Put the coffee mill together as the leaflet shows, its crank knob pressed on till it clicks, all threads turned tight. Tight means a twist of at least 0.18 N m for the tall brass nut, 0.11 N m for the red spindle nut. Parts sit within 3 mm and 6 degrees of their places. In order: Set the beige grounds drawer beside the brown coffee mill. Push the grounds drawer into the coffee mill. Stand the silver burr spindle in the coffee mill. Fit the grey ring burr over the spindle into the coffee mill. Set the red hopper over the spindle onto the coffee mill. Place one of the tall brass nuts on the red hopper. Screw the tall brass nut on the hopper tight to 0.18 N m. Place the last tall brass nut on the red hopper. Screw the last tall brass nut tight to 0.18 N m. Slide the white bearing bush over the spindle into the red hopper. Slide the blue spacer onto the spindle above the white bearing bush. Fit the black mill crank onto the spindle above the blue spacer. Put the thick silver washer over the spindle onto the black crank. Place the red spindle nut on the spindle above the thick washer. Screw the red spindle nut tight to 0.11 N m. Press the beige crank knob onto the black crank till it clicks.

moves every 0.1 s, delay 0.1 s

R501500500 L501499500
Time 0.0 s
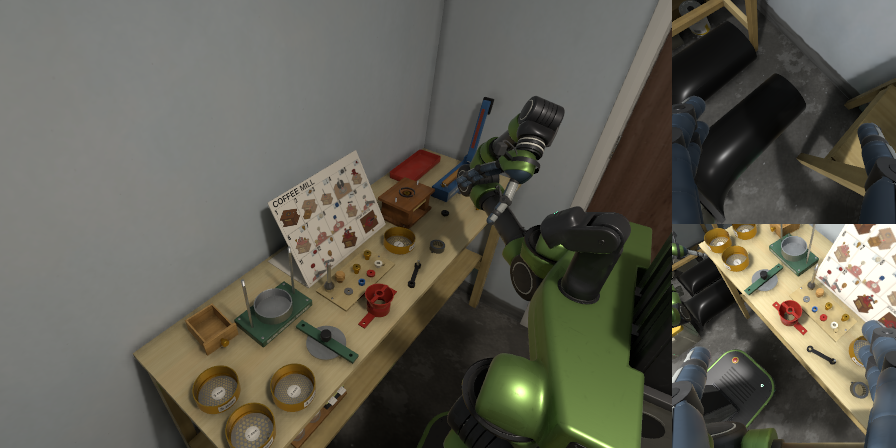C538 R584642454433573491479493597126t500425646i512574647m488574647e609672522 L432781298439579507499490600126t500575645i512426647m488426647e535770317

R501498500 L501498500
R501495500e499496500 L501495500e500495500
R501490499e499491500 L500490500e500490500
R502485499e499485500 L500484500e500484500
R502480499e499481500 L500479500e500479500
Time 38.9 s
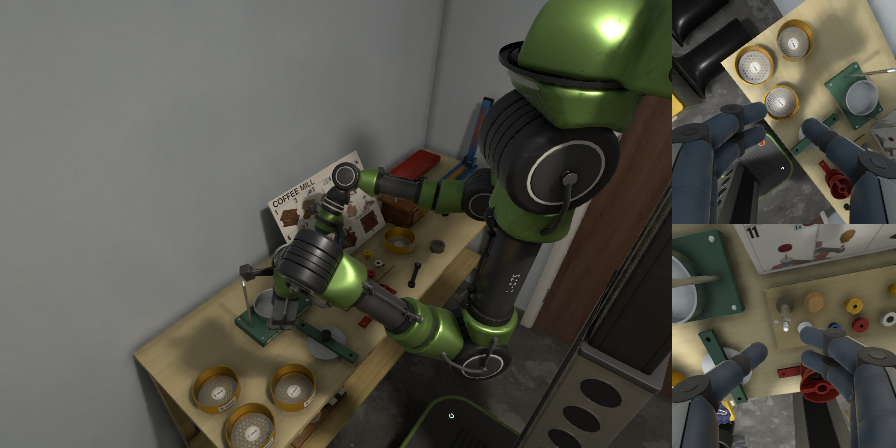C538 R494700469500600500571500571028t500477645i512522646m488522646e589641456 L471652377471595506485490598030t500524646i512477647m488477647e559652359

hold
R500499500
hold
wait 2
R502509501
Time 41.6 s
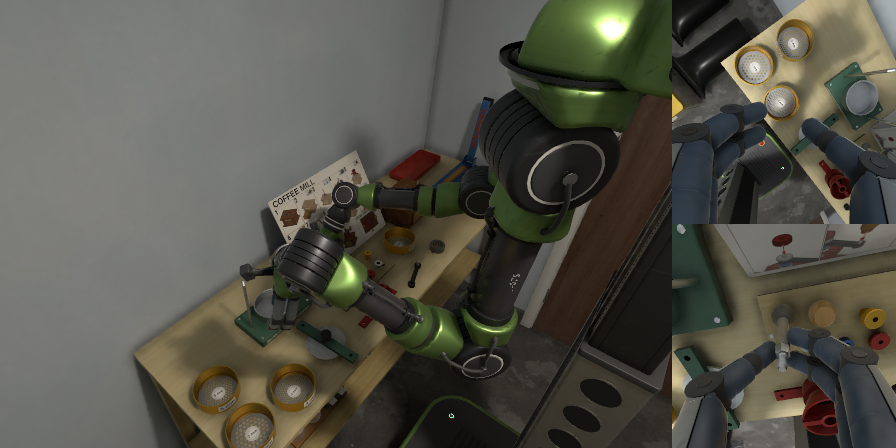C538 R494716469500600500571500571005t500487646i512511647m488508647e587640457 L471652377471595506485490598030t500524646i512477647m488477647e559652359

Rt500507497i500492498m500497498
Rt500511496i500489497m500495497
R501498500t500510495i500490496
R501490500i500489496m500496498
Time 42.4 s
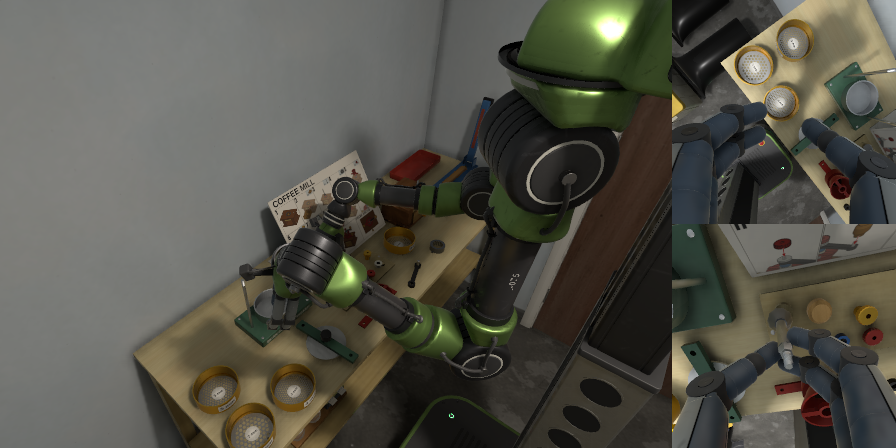C538 R494710470499600500571500571000t500491644i512511648m488501644e589641456 L470652377471596506485490598030t500524646i512477647m488477647e559652359

R530471540506502511500
R537477549507503514500
R539480552508503514500
R539481552508503512500
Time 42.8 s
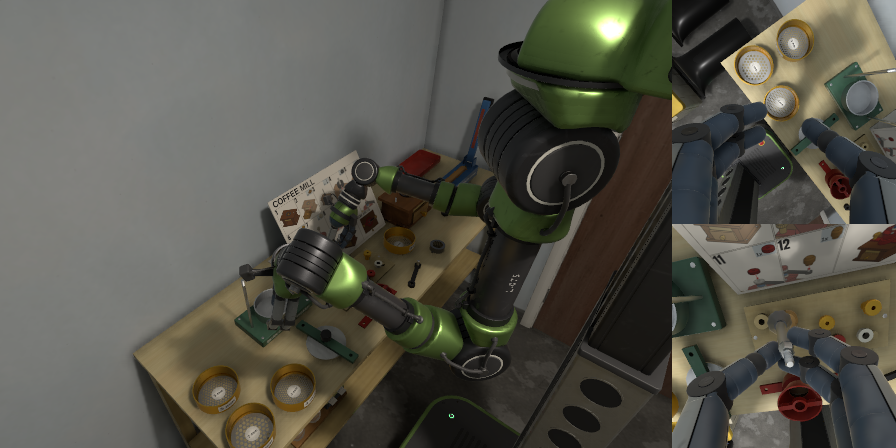C538 R503699481488599507572504569000t500491644i512511647m488501644e602646456 L470652377471596506485489598030t500524646i512477647m488477647e559652359

R539482552507503510500
R539484552507503507500
R538485553506503504500
R538487553506504501500
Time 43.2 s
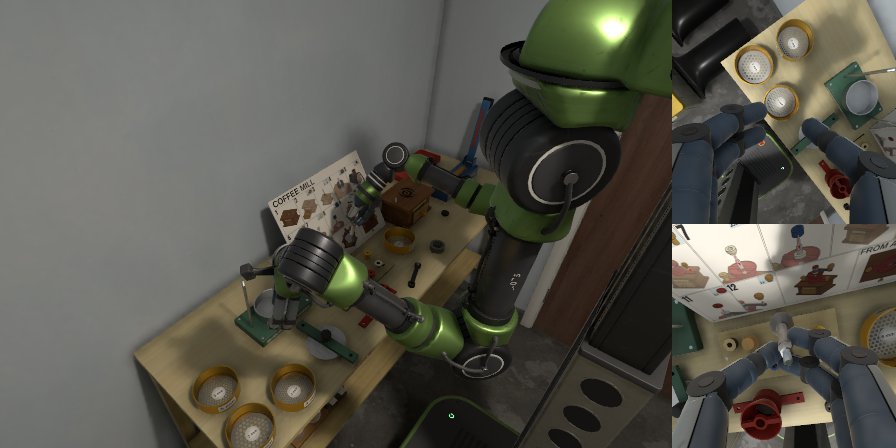C538 R516693500475595516574508567000t500491644i512511647m488501644e614650455 L471652377471595506485490598030t500524646i512477647m488477647e559652359

R538488554505504499500
R538489554505504497500
R538489554504504496500
R538490554503504495500
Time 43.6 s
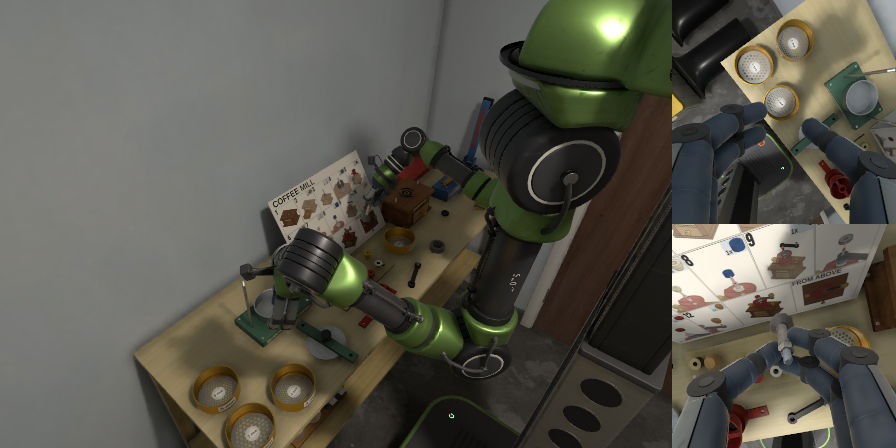C538 R529689519475594523576504564000t500491644i512511647m488501644e617650458 L471652377471595506485490598030t500524646i512477647m488477647e559652359

R538491554501504494500t500506498i500486494
R537493554499504493500
R537494555497503492500
R538496555494503491500
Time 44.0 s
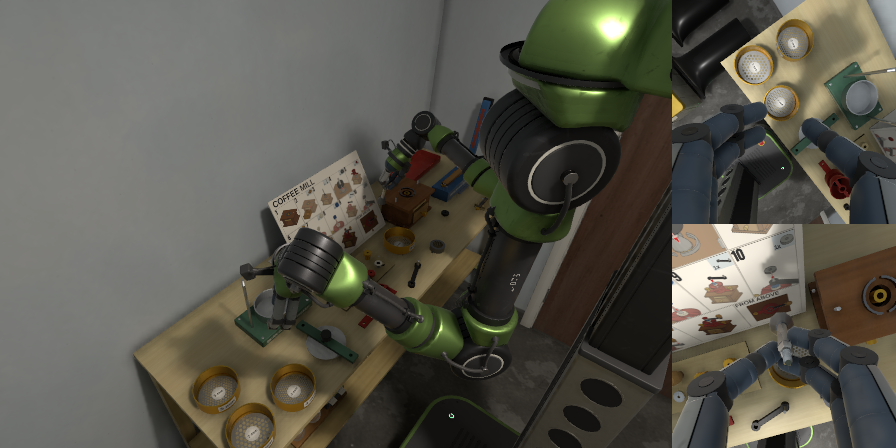C538 R543686539483595525579499561000t500490645i512511647m488501644e615648466 L471652377471595506485490598030t500524646i512477647m488477647e559652359

R538497555492503489500
R536498553491503489500
R534499550491503489500
R528499540492502491500
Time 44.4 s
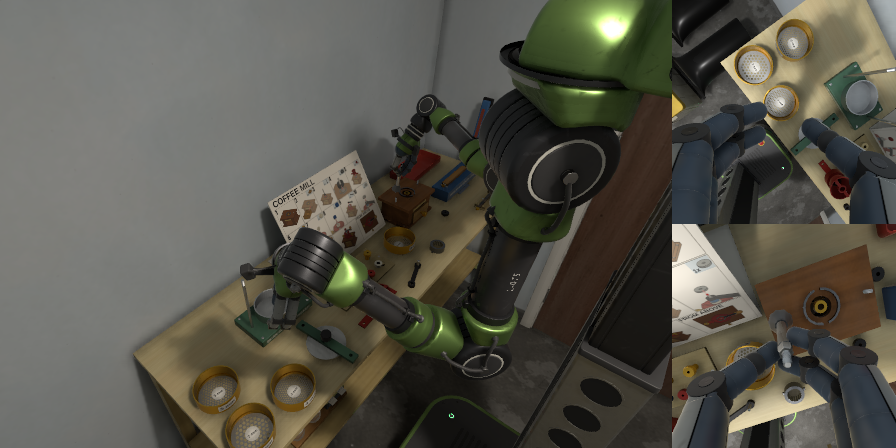C538 R556686558495599516581495558000t500490645i512511647m488501643e612641483 L471652377471595506485490598030t500524646i512477647m488477647e559652359

R520498528494502494500
R511498515497501496500
hold
hold
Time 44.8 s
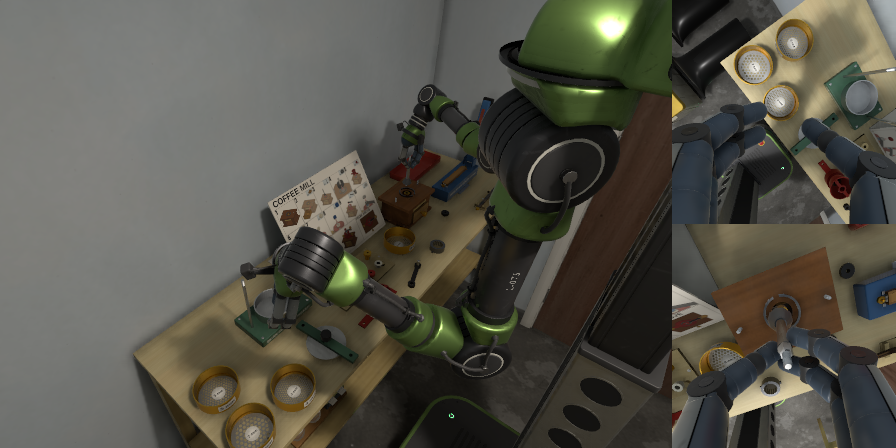C538 R565686570504600508582493557000t500490645i512511647m488501643e610633495 L471652378471595506485490598030t500524646i512477647m488477647e559652359

hold
hold
hold
hold
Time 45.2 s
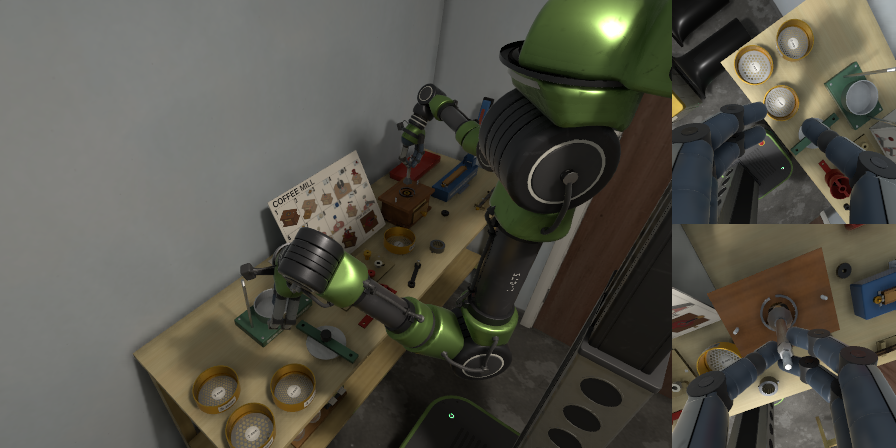C538 R565686570505600508582492557000t500490645i512511647m488501643e610633496 L471652377471595506485490598030t500524646i512477647m488477647e559652359

R500498498
hold
hold
hold
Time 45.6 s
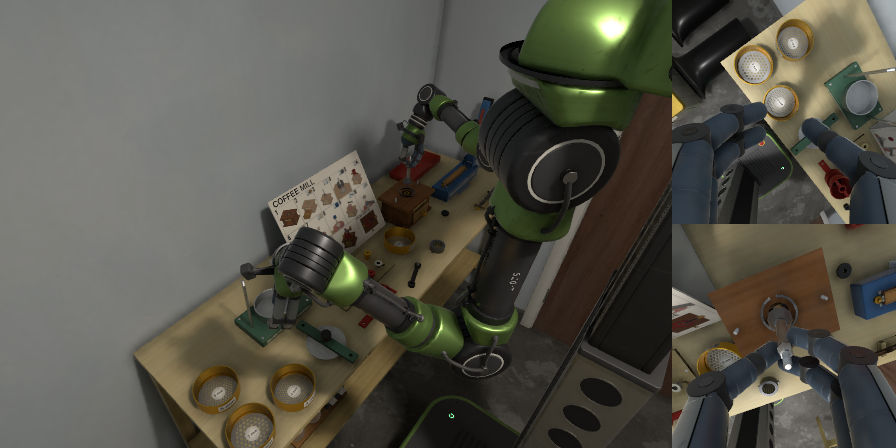C538 R565686570505600508582492557000t500490645i512511647m488501643e610633496 L471652377471595506485490598030t500524646i512477647m488477647e559652359

hold
R501506498
R502513498
R503519498499500500500
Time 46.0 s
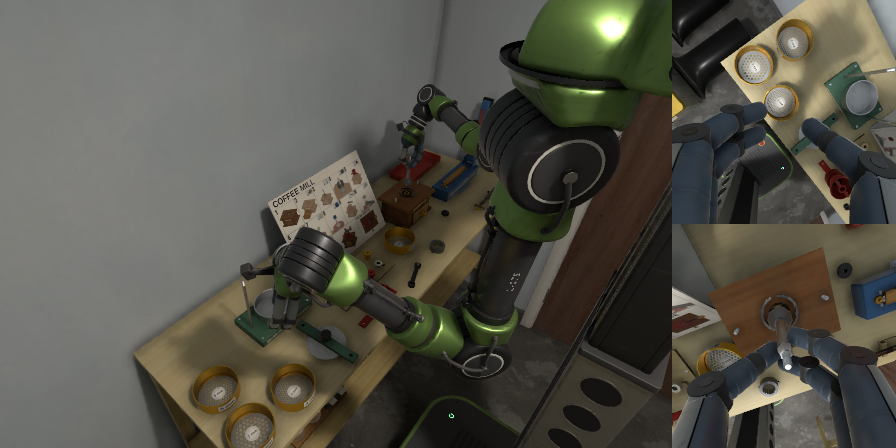C538 R565687570504600508582492557000t500490645i512511647m488501643e610633496 L471652377471595506485490598030t500524646i512477647m488477647e559652359

R503521498
R502518499
R501513499
R500506499
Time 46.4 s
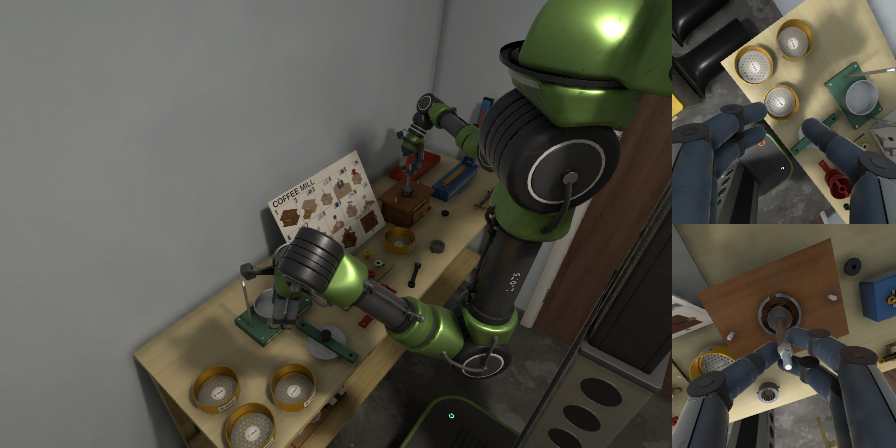C538 R565694569505600507582492557000t500490645i512511647m488501643e610633496 L471652377471595506485490598030t500524646i512477647m488477647e559652359

hold
hold
R501499498
hold
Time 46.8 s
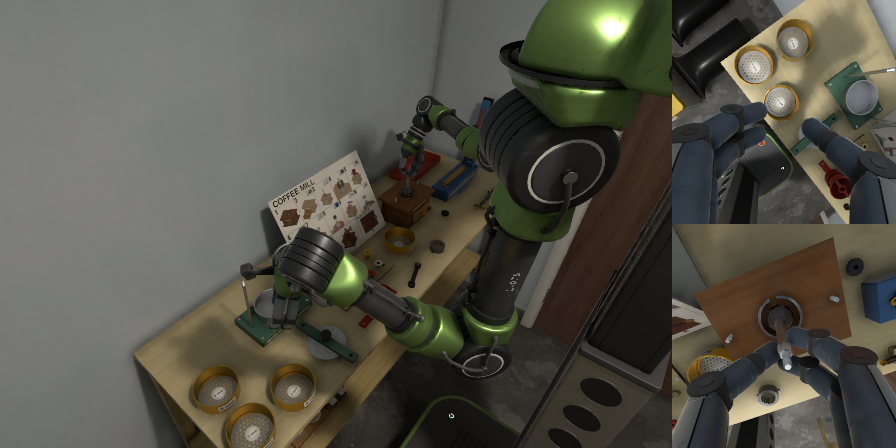C538 R565696569504600507582492557000t500490645i512511647m488501643e610633496 L471652377471595506485490598030t500524646i512477647m488477647e559652359

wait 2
R501503499
R500506499
R500505499
hold
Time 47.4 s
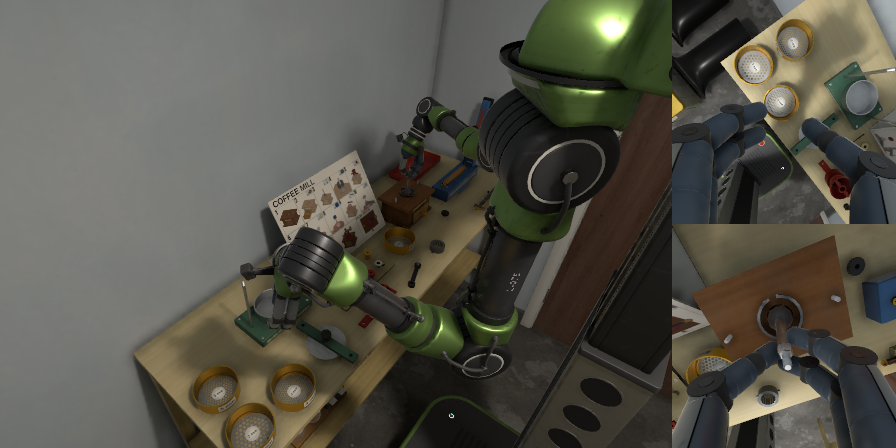C538 R565697569505600507582492557000t500490645i512511647m488501643e610633496 L471652377471595506485490598030t500524646i512477647m488477647e559652359

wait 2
R501500499t500503499i500493497
Rt500501500i500499500m500499500
Rt500498500i500502500m500502500
Rt500497500i500503500m500503500
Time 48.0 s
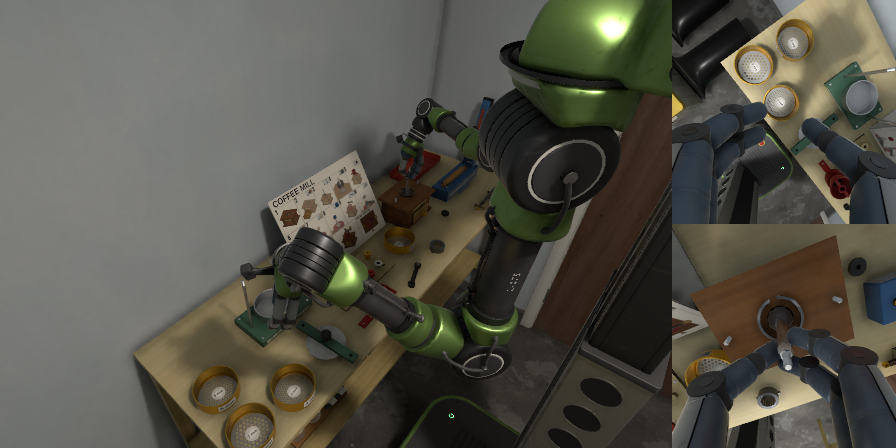C538 R565698569504600507582492557000t500490645i512511648m488501643e610633496 L471652377471595506485490598030t500524646i512477647m488477647e559652359

Rt500496499i500503499m500505500
Rt500492500i500508499m500512501
Rt500484500i500514499m500521502
Rt500478501i500521500m500528503
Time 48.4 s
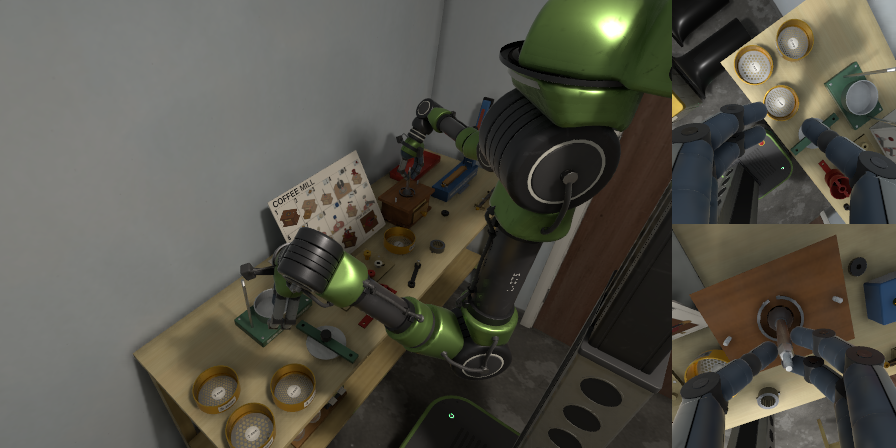C538 R565698569504600507582492557009t500485645i512515647m488506644e610633496 L471652377471595506485490598030t500524646i512477647m488477647e559652359

Rt500476501i500523500m500529502
Rt500484500i500516500
hold
Rm500505500
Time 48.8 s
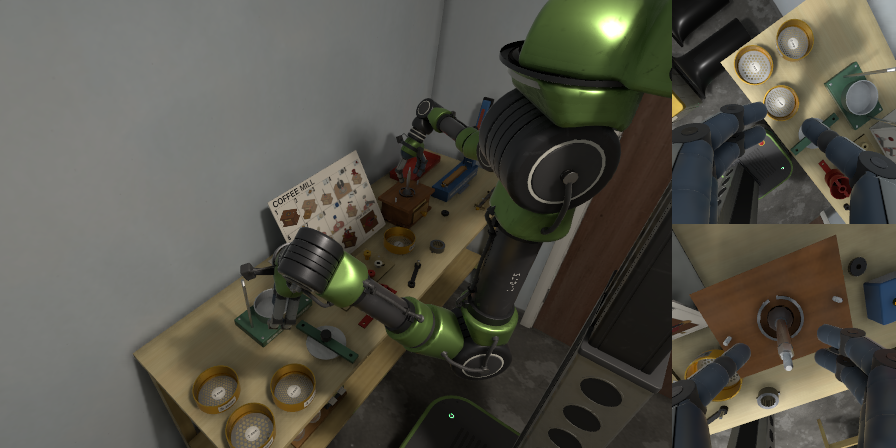C538 R565698569504600507582492557061t500459646i512539647m488537647e610633496 L471652377471595506485490598030t500524646i512477647m488477647e559652359

hold
hold
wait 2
R500492499
R501482499
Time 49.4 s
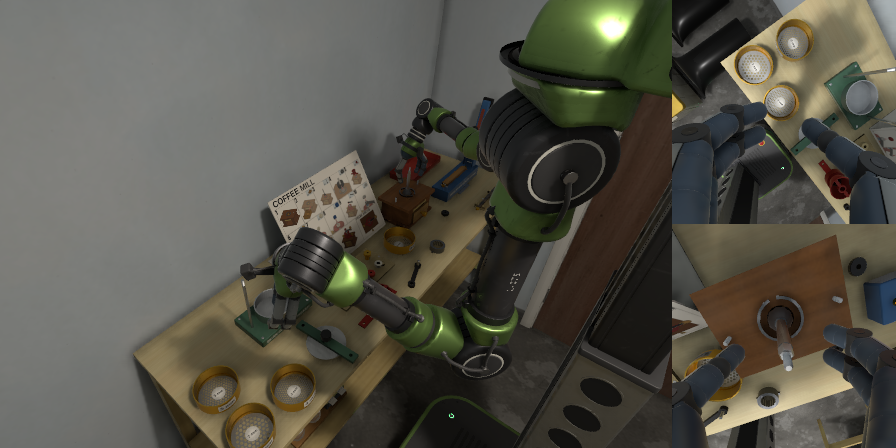C538 R565698569504600507582492557068t500457645i512542647m488542647e610633496 L471652377471595506485490598030t500524646i512477647m488477647e559652359

R501470497
R503460495501500501500
R507468484505498504500
R515492469509495508500
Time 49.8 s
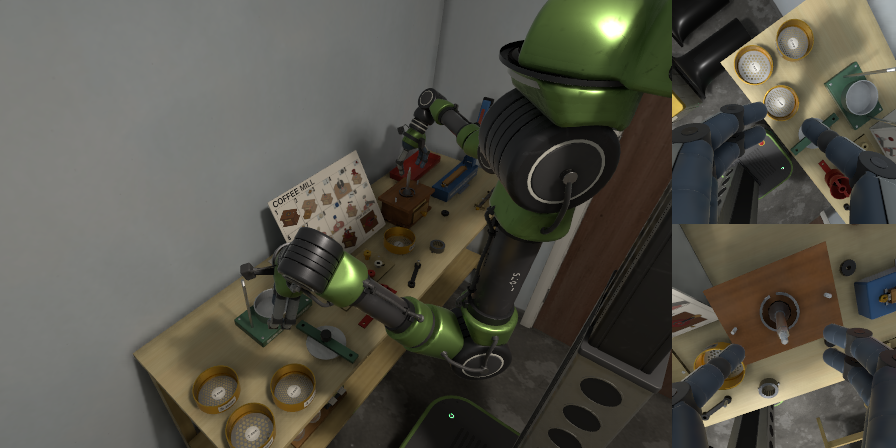C538 R566687569504600508582492557068t500457645i512542647m488542647e611634495 L471652377471595505485490598030t500524646i512477647m488477647e559652359

R522515455512493510500
R526528448512493510500
R526533447509493509500
R525536449505493507500
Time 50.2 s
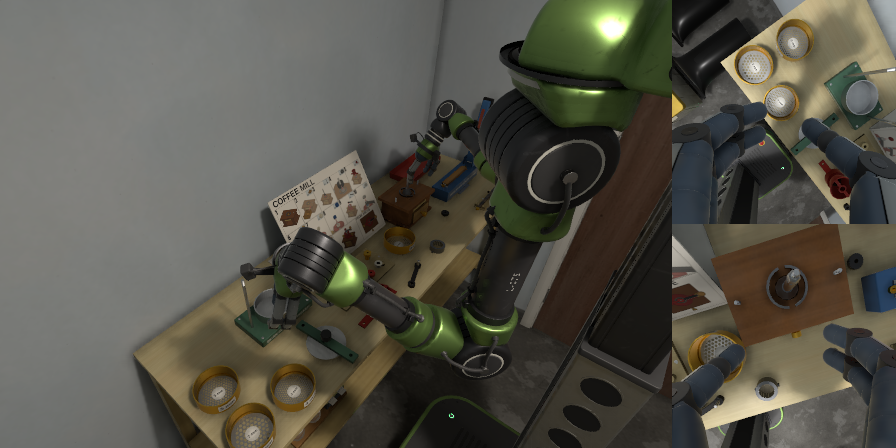C538 R572692554491597522578493562068t500457645i512542647m488542647e619646476 L471652377471595506485490598030t500524646i512477647m488477647e559652359

R523538452502493505500
R522539453500493504500
R522540454500493504500
R523541454501493505500
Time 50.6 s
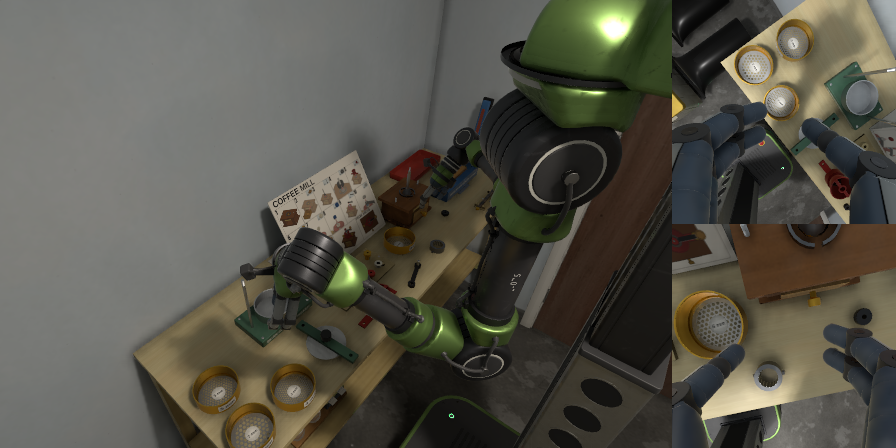C538 R580705537483596523573496569068t500457645i512542647m488542647e628651456 L471652377471595506485490598030t500524646i512477647m488477647e559652359

R522541455501493505500
R521541457501494504500
R518535464501495503500
R514527473501496503500
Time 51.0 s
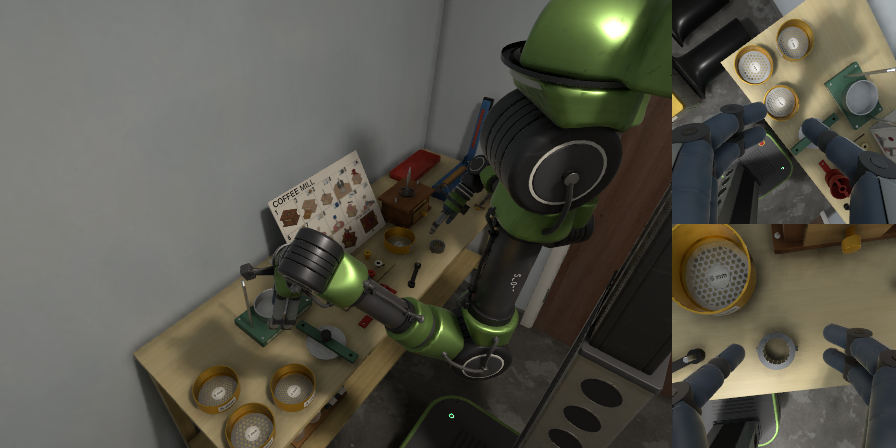C538 R587720521475594523567499574068t500457645i512542647m488542647e632652441 L471652377471595506485490598030t500524646i512477647m488477647e559652359

R509517483
R505509492
hold
hold
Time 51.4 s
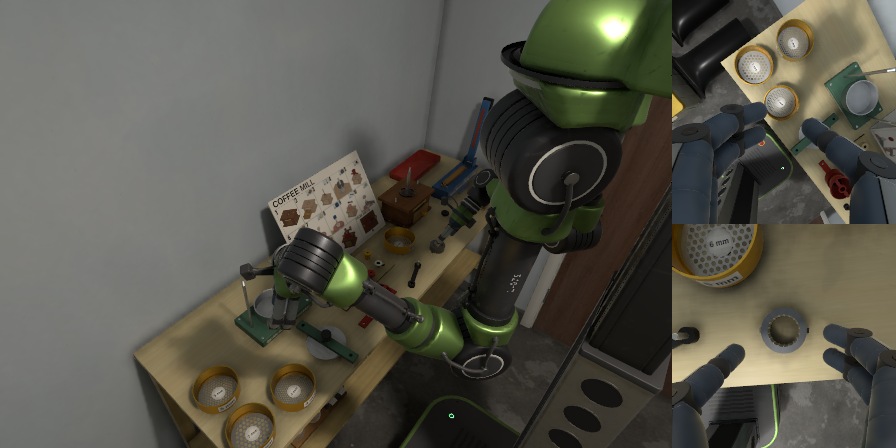C538 R590726516473593523565500576068t500457645i512542647m488542647e633652435 L471652377471595506485490598030t500524646i512477647m488477647e559652359

hold
R500499499
R499502500
R498509501
R496516503
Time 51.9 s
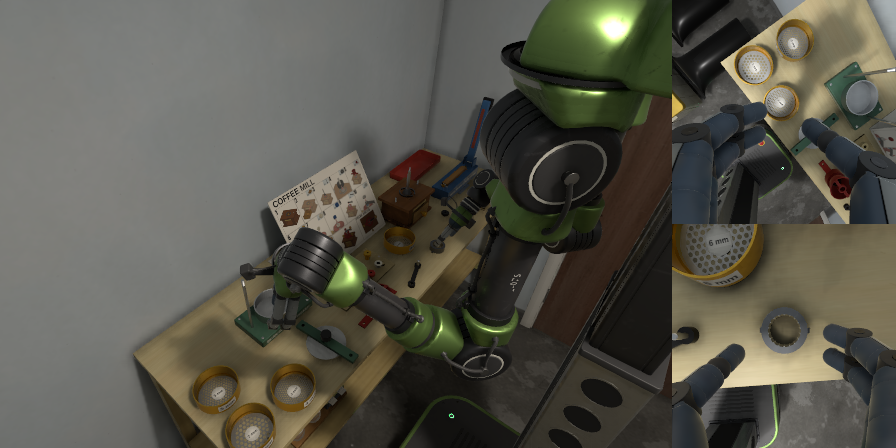C538 R589726516473593523565500576068t500457645i512542647m488542647e633652435 L471652377471595506485490598030t500524646i512477647m488477647e559652359

R494521504
R494521505501499500500
R495518504
R497513502
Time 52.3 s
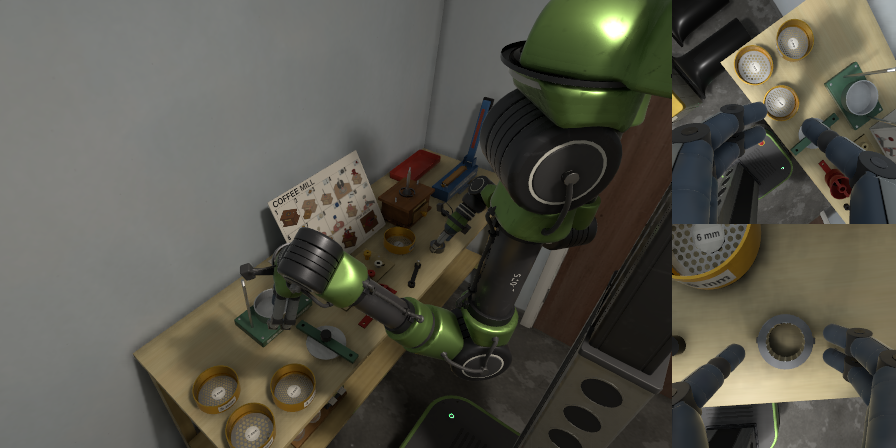C538 R587734517473593523564500577068t500457645i512542647m488542647e633652439 L471652377471595506485490598030t500524646i512477647m488477647e559652359

hold
hold
hold
Rt500504500i500496500m500496500
Rt500512500i500488500m500488500
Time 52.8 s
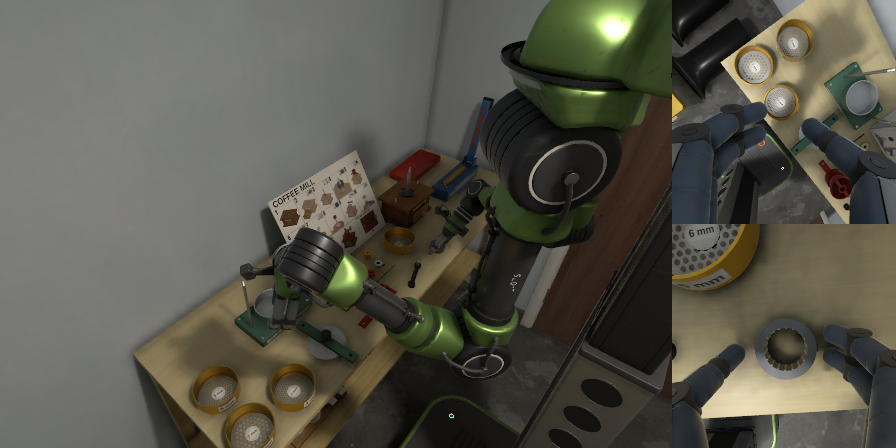C538 R587736518473593523564500577068t500457645i512542647m488542647e632652440 L471652377471595506485490598030t500524646i512477647m488477647e559652359

Rt500512500i500488500m500488500
Rt500503500i500498500m500498500
Rt500512497i500490498m500491498
Rt500523493i500482495m500483496
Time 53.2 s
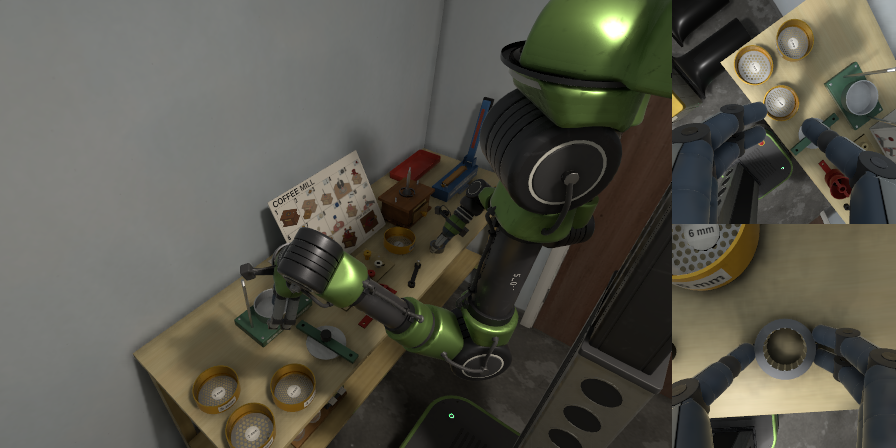C538 R587736518473593523564500577049t500466645i512533647m488533647e632652440 L471652377471595506485490598030t500524646i512477647m488477647e559652359

R500498500500501500500t500531489i500475493m500475493
R499489504500504500500t500527490i500477493m500477493
R496479509500507501500t500525492i500477494
R493469516500513501500t500523493i500479495m500477494
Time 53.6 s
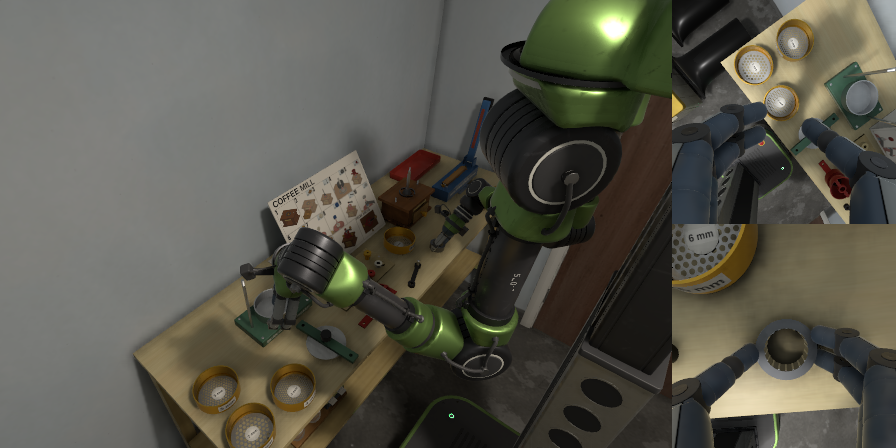C538 R586734519474593524566499575044t500471644i512531646m488532646e632652440 L471652377471595506485490598030t500524646i512477647m488477647e559652359

R490464520500518501500t500522493m500478494
R489462524500521500500t500521494i500480495
R488462525500522500500m500479494
R488463526500522500500t500520494i500481495
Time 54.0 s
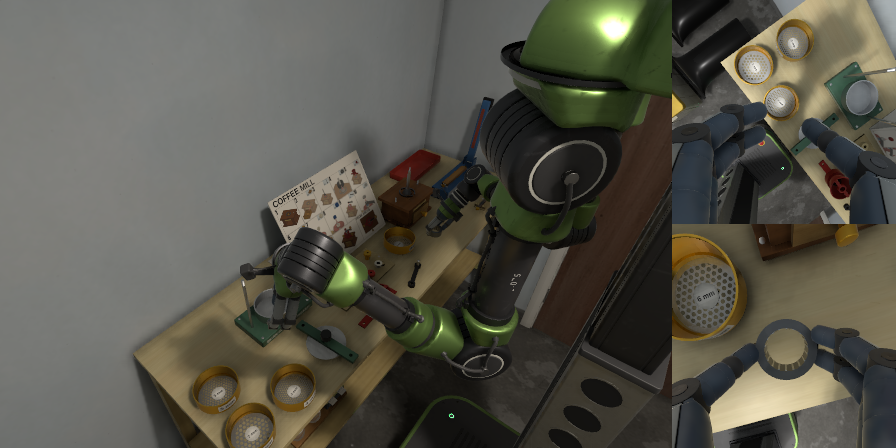C538 R583722526479593529581500559044t500471644i512531646m488532647e633652439 L471652377471595506485490598030t500524646i512477647m488477647e559652359

R488464525501522501500m500480495
R488465525501521501500
R488466525501521501500
R488466526501522501500
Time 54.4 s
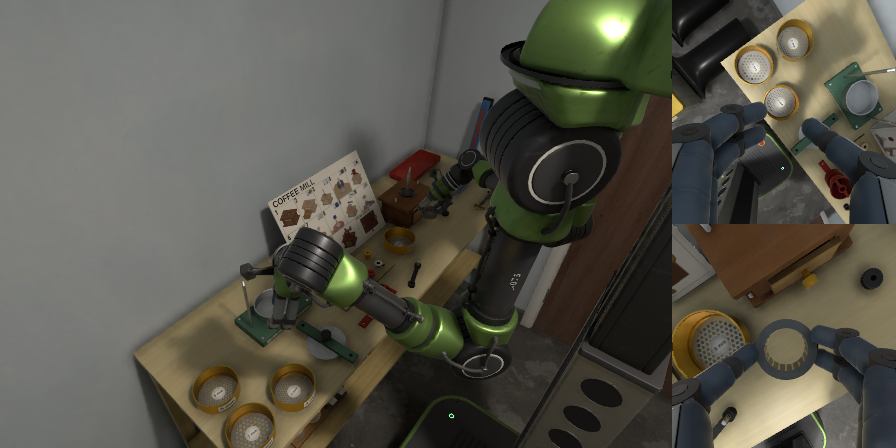C538 R579710536488593534593500536044t500470644i512531646m488532647e632652442 L471652377471595506485490598030t500524646i512477647m488477647e559652359

R488467525502522502500
R488468525502522502500t500519495
R488468525502521501500
R488468525501521501500
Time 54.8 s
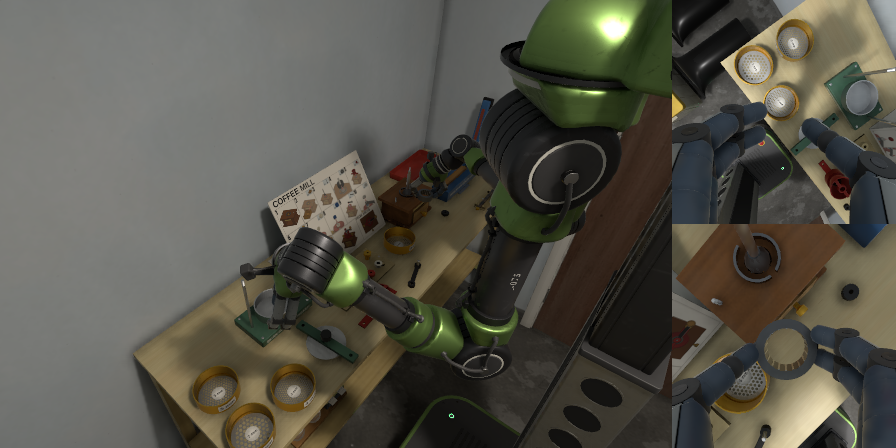C538 R575699545496593537600501509044t500470644i512531646m488532647e630652447 L471652377471595506485490598030t500524646i512477647m488477647e559652359

R488468526501522501500i500482496m500481495
R488470526501522501500
R488470526500522500500i500483496
R488472525500522500500t500519495
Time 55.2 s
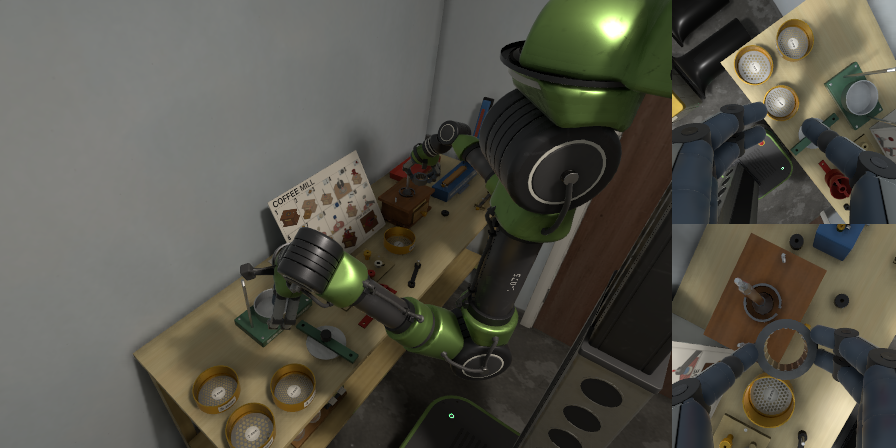C538 R571688555506592538598501482044t500470644i512531647m488532647e626651454 L471652377471595506485490598030t500524646i512477647m488477647e559652359

R488472525499522500500
R488473525499522500500
R489474525499521500500
R490485523499518499500
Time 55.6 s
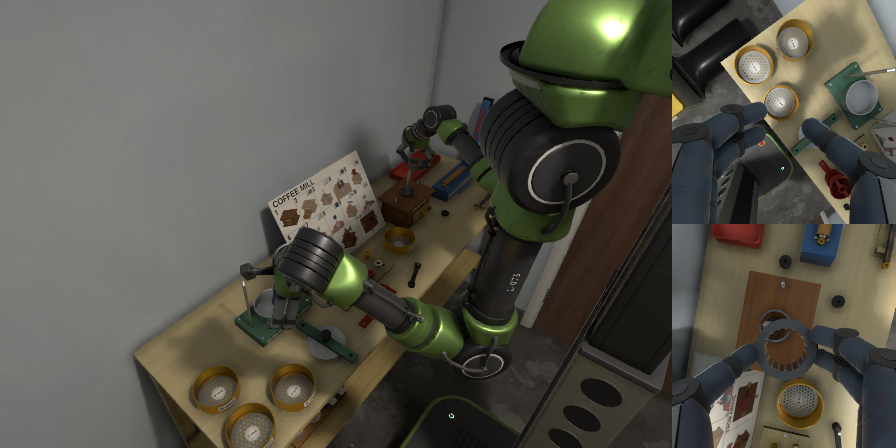C538 R567679564516593533590500457044t500470644i512531646m488531647e618649465 L471652377471595506485490598030t500524646i512477647m488477647e559652359

R492498518499515499500
R495519511
R498535504500505500500
R501547500
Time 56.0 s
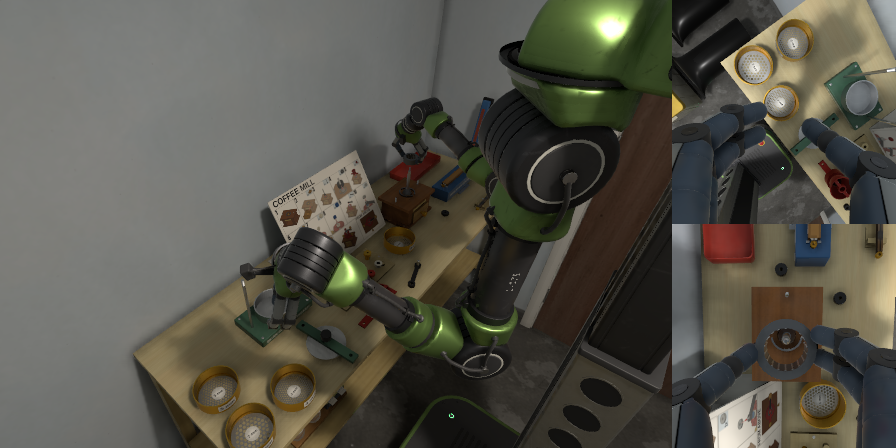C538 R564680570522593529582499442044t500470644i512531646m488531647e612645473 L471652377471595506485490598030t500524646i512477647m488477647e559652359

R501551499
R501551498
R501549499
R501540499
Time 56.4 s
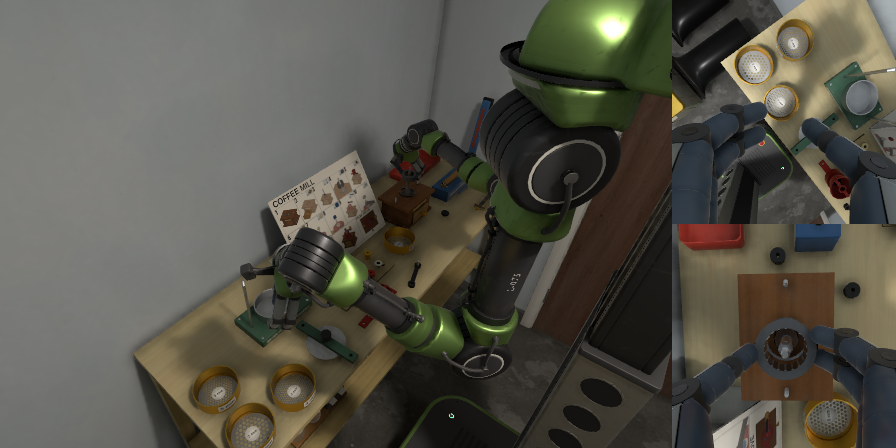C538 R564699570522593528581499441044t500470644i512531646m488531647e613646472 L471652377471595506485490598030t500524646i512477647m488477647e559652359

R501529499
R501515499
hold
hold
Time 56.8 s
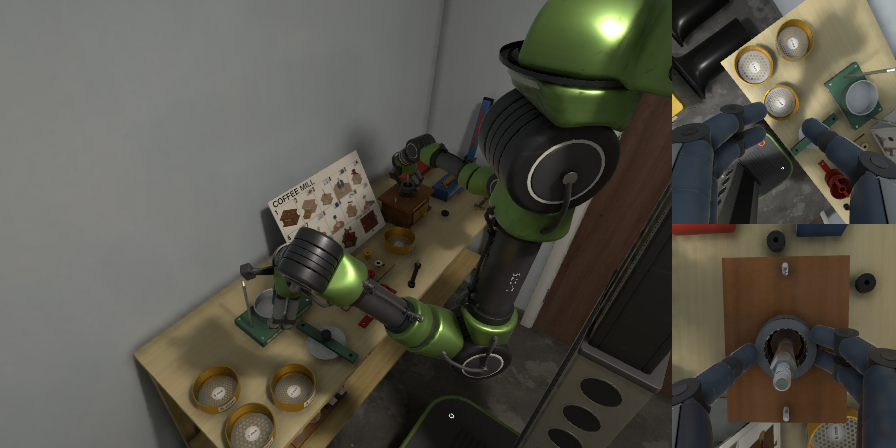C538 R564709570522593529581499441044t500470644i512531646m488531647e613646472 L471652377471595506485490598030t500524646i512477647m488477647e559652359

R500499499
hold
hold
R501502501497500502500
R502506502495500504500
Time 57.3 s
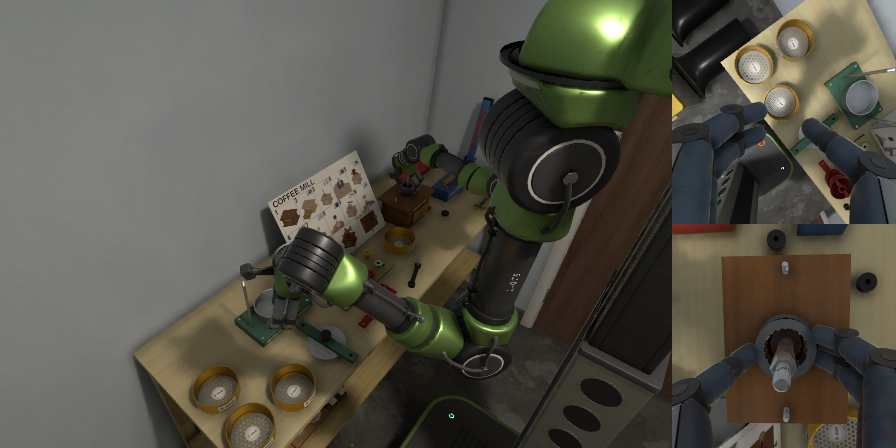C538 R564709570522593529581499442044t500470644i512531646m488531647e613646472 L471652377471595506485490598030t500524646i512477647m488477647e559652359

R502509502495500503500
R502509500
R501505499
hold
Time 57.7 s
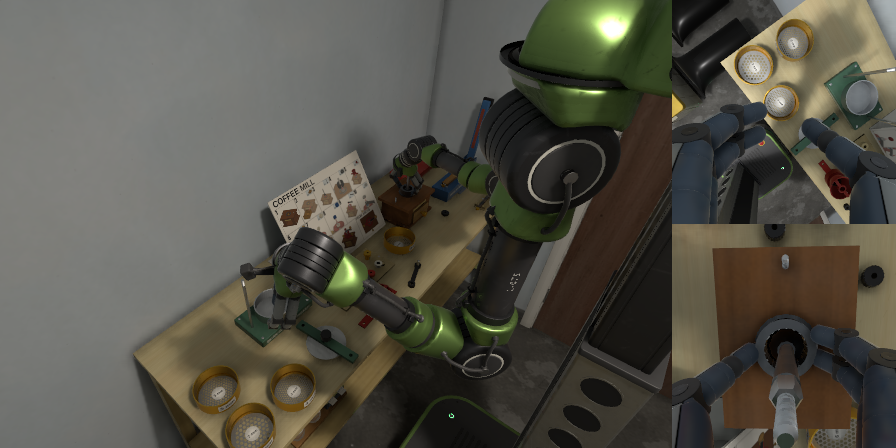C538 R564712571519595524581498442043t500470644i512531647m488530646e613645474 L471652377471595506485490598030t500524646i512477647m488477647e559652359

R500501499t500517496i500484496m500484496
hold
R500500500
Rt500513497i500488497m500488497
Rt500504499i500496499m500496499
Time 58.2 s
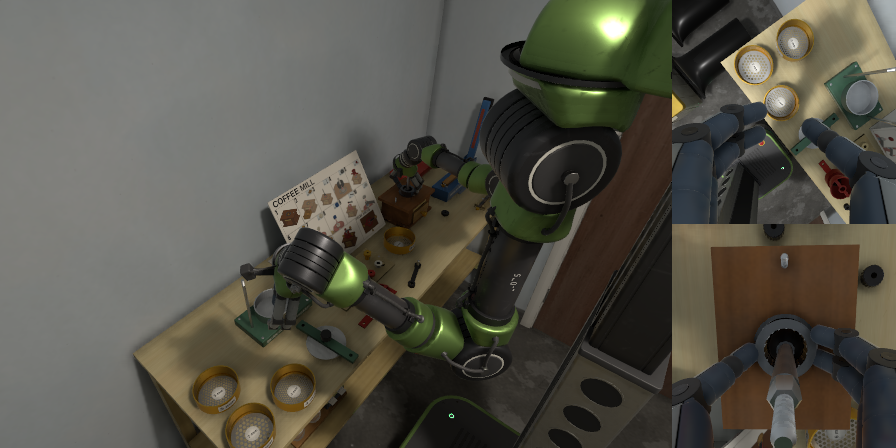C538 R564712571519595524581498442044t500470645i512531646m488530646e612645474 L471652377471595506485490598030t500524646i512477647m488477647e559652359

Rt500499500i500501500m500501500
Rt500498500i500502500m500502500
Rt500497500i500503500m500503500
Rt500496500i500504500m500504500
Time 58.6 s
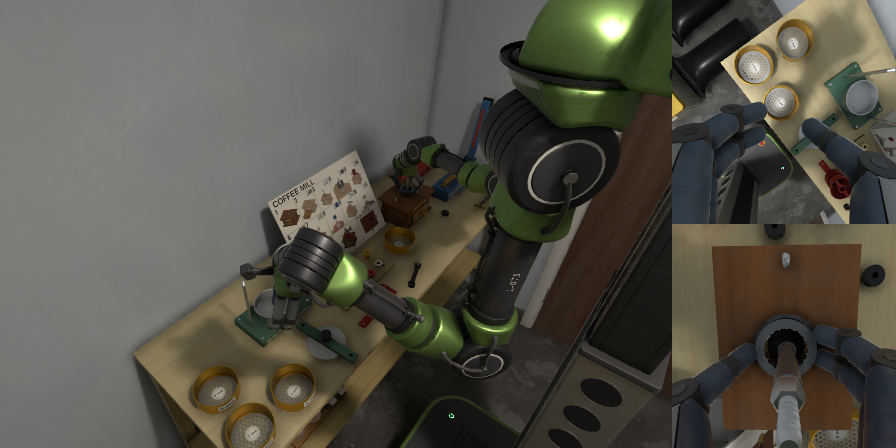C538 R564713571519595524581498442048t500468645i512533647m488533646e612645475 L471652377471595506485490598030t500524646i512477647m488477647e559652359

Rt500488500i500512500m500511500
Rt500480500i500519500m500519500
Rt500479501i500520500m500520500
hold
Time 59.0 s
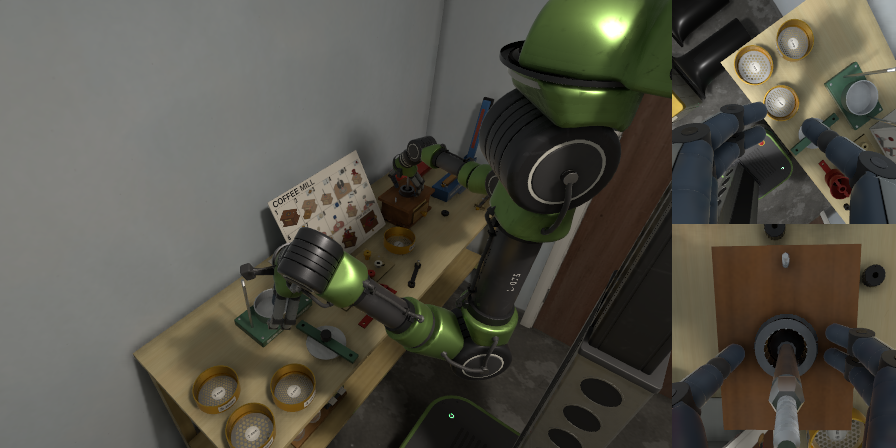C538 R564713571519595524581498442077t500453645i512547647m488547647e612645474 L471652377471595506485490598030t500524646i512477647m488477647e559652359

Rt500493500m500507500
hold
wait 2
R501497499
R501488499
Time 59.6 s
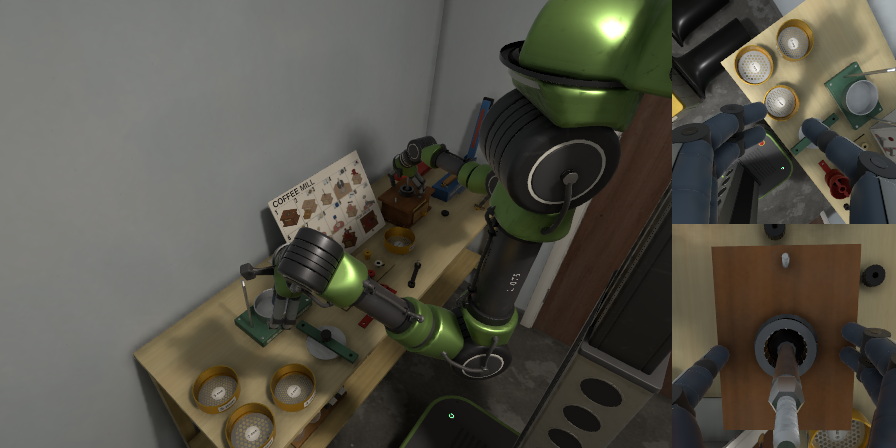C538 R564713571519595524581498442098t500442645i512557647m488557647e612645474 L471652377471595506485490598030t500524646i512477647m488477647e559652359

R500479496500499501500
R496476481502496502500
R492480462504492503500
R488487446506488504500
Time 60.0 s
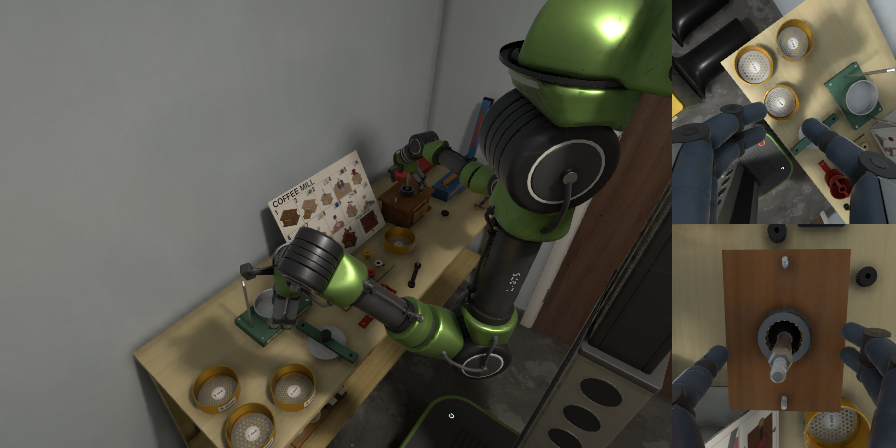C538 R563706568517595526583500444098t500442645i512557647m488557647e614646472 L471652378471595505485490598030t500524646i512477647m488477647e559652359

R487491439507487505500
R486494436507486505500
R486496436506486505500
R485497436504485505500
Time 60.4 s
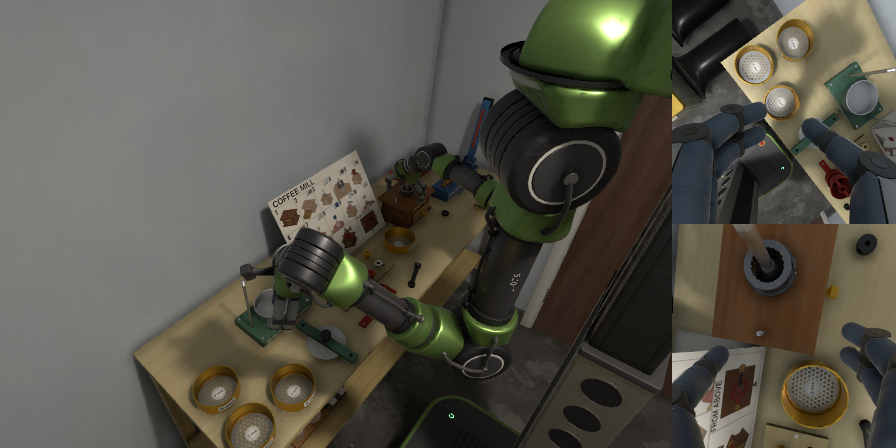C538 R558703547507593536590509458098t500442645i512557647m488557647e623651454 L471652377471595506485490598030t500524646i512477647m488477647e559652359

R485499436503485504500
R485500437502486503500
R486502436501486502500
R486503437500486502500
